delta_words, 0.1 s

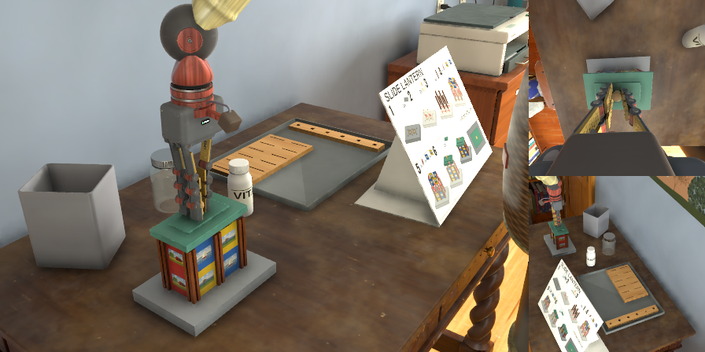R -125 456 808, -4 100 0, 63 3 78, 17. Base. Camera 629, -1 45 89, 100 3 0

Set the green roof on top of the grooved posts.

R down 2 near 1 close 17 B500500500
